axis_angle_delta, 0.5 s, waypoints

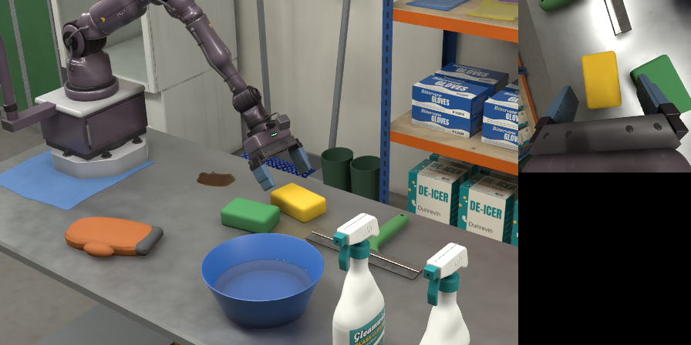R 541 57 82, 62 -9 -78, -15 -99 0, 94. Camera 1571 -1219 926, -58 67 -45, 77 64 -5

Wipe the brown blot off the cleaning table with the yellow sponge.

position: 0.6 0.0 -0.3; rotation: -0.15 -0.99 -0.08 1.4
